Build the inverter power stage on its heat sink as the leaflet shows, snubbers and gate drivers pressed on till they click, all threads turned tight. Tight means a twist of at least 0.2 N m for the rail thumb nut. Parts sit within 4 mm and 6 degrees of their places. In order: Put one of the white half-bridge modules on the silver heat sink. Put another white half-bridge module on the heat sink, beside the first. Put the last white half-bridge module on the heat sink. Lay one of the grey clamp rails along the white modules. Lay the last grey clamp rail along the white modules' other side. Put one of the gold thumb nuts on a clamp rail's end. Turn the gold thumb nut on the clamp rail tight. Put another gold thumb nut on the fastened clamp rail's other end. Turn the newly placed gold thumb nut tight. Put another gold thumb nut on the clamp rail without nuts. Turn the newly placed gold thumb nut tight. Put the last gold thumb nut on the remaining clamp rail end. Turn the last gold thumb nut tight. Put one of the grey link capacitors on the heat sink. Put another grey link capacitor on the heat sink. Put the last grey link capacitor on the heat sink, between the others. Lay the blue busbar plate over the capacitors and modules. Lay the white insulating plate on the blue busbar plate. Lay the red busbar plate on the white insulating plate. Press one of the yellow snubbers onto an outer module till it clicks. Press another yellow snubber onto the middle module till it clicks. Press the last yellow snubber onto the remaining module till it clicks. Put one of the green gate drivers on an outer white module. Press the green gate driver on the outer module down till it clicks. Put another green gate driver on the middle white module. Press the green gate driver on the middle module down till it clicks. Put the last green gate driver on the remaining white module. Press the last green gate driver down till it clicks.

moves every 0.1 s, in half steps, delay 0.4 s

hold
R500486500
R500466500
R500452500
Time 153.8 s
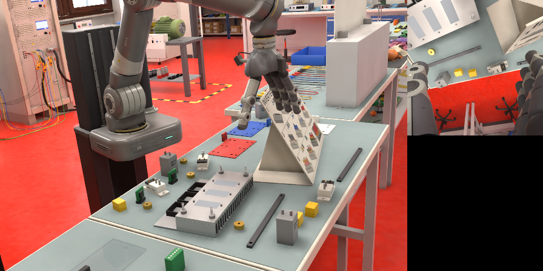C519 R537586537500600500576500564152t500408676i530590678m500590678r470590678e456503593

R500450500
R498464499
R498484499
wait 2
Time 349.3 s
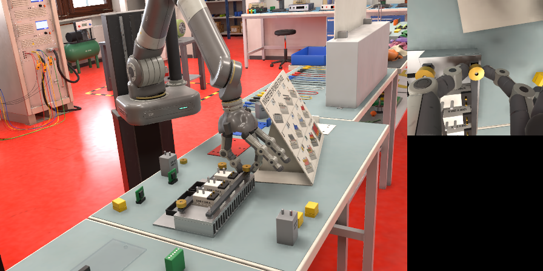C519 R522630550513599490576484437019t500479675i530614666m500521678r470614666e478492618

R497500501500456500500t500498500m500502500
R497500498500424500500t500500501i500512490m500498500r500511491
R497500498500414500500t500503499i500510492m500494498
R498498499501412498500t500508497i500503498m500486495r500503497
R500498500501454498500t500513495i500494505m500479492r500495504
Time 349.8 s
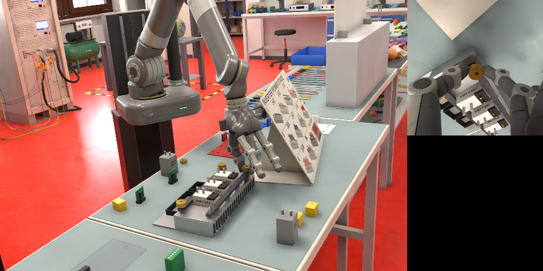C519 R522630550510599487560484422024t500477676i530614666m500524678r470614666e481492621

R502500501500526500500i500492506m500479492r500492506e517498514
R502498504500576500500i500492506m500480493r500492506
R502498504500590500500i500492505m500482493r500492506
R501498503498588499500t500508497m500486495
R502498501497554501500t500503499i500501500m500494498r500501499
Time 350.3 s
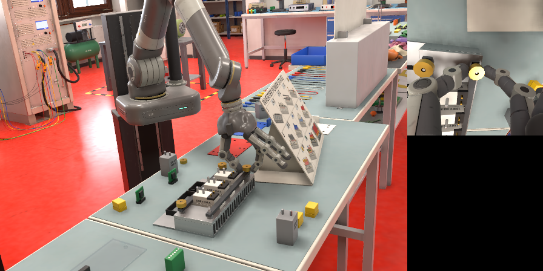C519 R522630550514599493588484454020t500478675i530617663m500522678r470617663e475492615

R502498501499512502500t500499500i500505497m500501500r500505496
R498498499500466500500t500498500m500502500
R498500499500428500500i500509493m500499500r500510493
R497500498500414500500t500505499m500490497
R498500496501412498500t500512496i500499500m500481493r500499501
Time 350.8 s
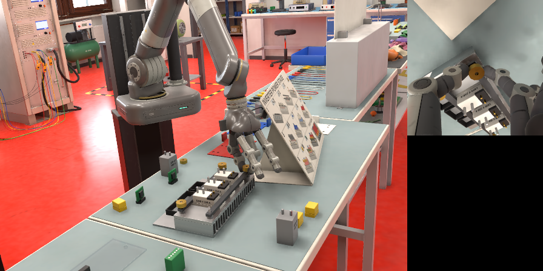C519 R522630550508599486549484414022t500477675i530613666m500523678r470613666e484492623

R498498499503442499500t500516494i500492506m500476490r500492506
R499498502501512498500t500514495m500478491e511500509
R501498503500570500500i500492505r500492506
R502498504499590502500t500511496i500492505m500481493r500492505
R502498501499590502500i500493504r500493504
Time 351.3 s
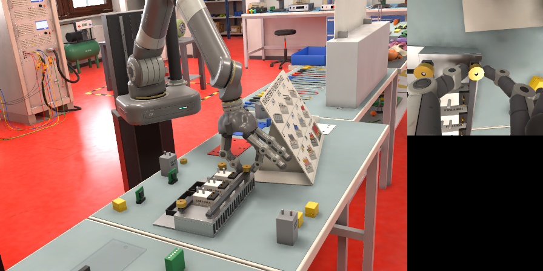C519 R522630550515599494592484465020t500478675i530616664m500522678r470617663e473493613

R502498501498562499500t500505498i500500501m500491497r500499500
R500498500498520499500t500499500i500505497m500501500r500506496
R497498501500474500500t500498500m500502500
R498500499500434500500t500498500m500503500
R497500498500416500500t500503499i500513490m500492498r500512491
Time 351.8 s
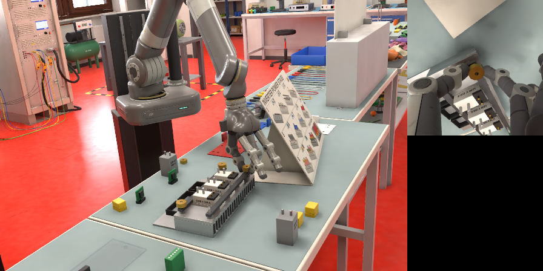C519 R522630550508599486549484414020t500478675i530607670m500522678r470606670e484493623

R497498498500412500500t500509497i500506496m500483494r500505496
R498498499501430498500t500515495i500496503m500475491r500495503
R500500500501496498500i500492506r500492506
R501500503500562500500i500492506r500492505
R502498504500588500500i500492505r500492505
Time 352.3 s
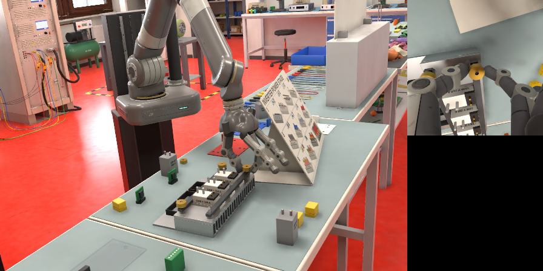C519 R522630550514599492588484455022t500477675i530619662m500523678r470619662e475492616

R502498504500592500500i500492505r500492505
R501498503499570502500t500507498i500498501m500489496r500499501
Rt500501500i500505497m500499500r500505497
R500500500500482500500t500499500m500501500
R498500499501442498500t500497500m500502500
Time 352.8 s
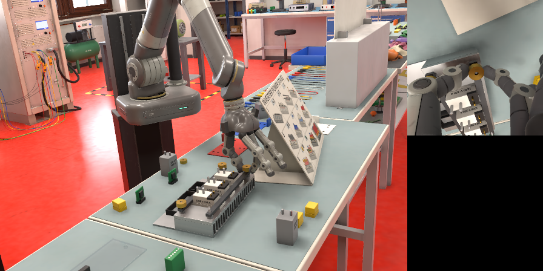C519 R522630550510599487558484420020t500478675i530606671m500522678r470606671e481492621

R497500498501420498500t500502499i500515489m500494498r500515489
R497500498500412500500t500509498i500508494m500484495r500509494
R499500497500420500500t500515495i500501499m500476491r500497502
R500500500501482498500t500514495i500494504m500477491r500493506e494500494
R501498503501552498500i500495503r500492506
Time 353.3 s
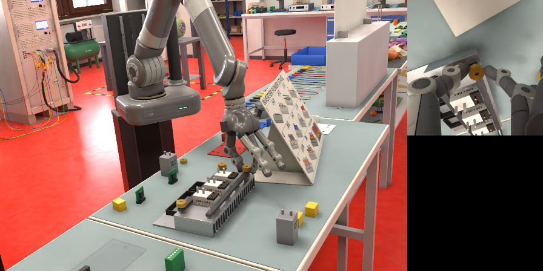C519 R522630550512599490576484437025t500476675i530614666m500524678r470614666e477492618

R502498504500584500500i500498501r500492505
R501500503499592502500t500512496i500501500m500479492r500494504
R501498503497576501500t500507498i500502498m500487496r500499501
R502498501497538501500t500501500i500502498m500498500r500504498
R500500500500494500500t500499500m500501500r500504497
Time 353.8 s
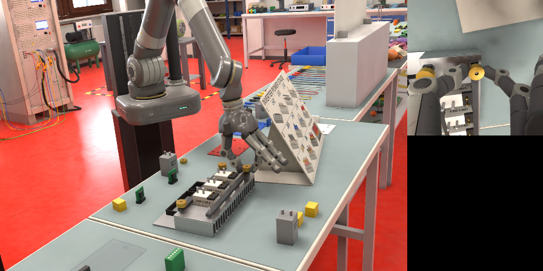C519 R522630550512599490574484435019t500479675i530606671m500522678r470610669e478492618

R498500499500448500500t500498500i500501500m500502500
R497500498500420500500t500501500i500516488m500496499r500514488
R497500498501412498500t500506499i500512491m500488497r500514489
R499498497501414498500t500512496i500506495m500480493r500509493
R498498499501440498500t500514495i500498502m500476491r500499500
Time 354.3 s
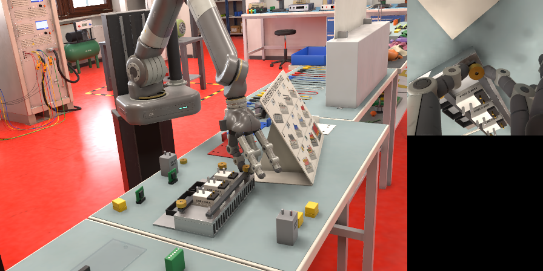C519 R522630550510599487562484424023t500477675i530608670m500524678r470608670e481492621

R500500500500476500500t500512495i500495504m500480492r500495504
R500500500500496500500t500510497i500495504m500483494r500496503
Rt500508497i500495504m500486495r500498501
Rt500505499i500495503m500491497r500497502
R501498503500528500500t500502499i500498501m500495498r500499501
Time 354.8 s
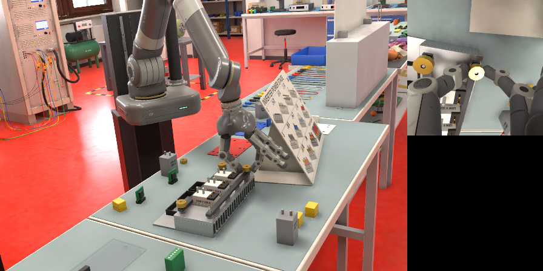C519 R522630550516599495595484474020t500478675i530615666m500522678r470612668e472493612

R501500503500566500500i500504497
R501500503500586500500t500503499m500494498r500504497
R502498501499592502500t500505498m500491497r500503498e554500546
R502498501499582502500t500504499i500503498m500492498r500502499
R502498501498544499500t500501500i500499500m500498500r500499500
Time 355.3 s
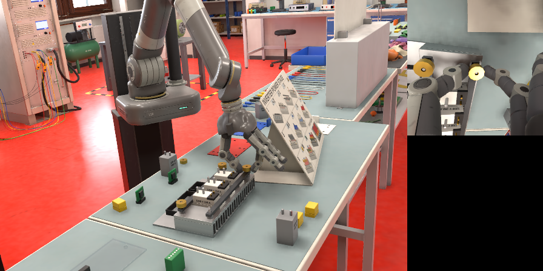C519 R522630550514599492586484451022t500478675i530605672m500523678r470609669e475492615

R500500500500500500500t500499500i500498501m500502500r500498501
R498500499500456500500t500498500m500503500
R498500499500424500500t500500501i500512491m500498499r500509493
R497500498500414500500t500504499i500521484m500491498r500514489
R497500498501412498500t500510497i500517488m500484495r500506495
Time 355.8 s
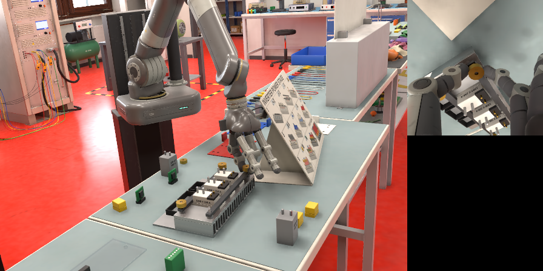C519 R522630550508599486550484415023t500477676i530604673m500523679r470609669e483492622

R500500500501452498500t500515494i500507494m500477491r500495504
R500498500500526500500i500498501r500492506
R501498503500576500500t500511496i500493505m500482493r500492505
R501498503500590500500t500509497i500492505m500484495r500492505e551498546
R502498501500588500500t500507498i500494504m500487496
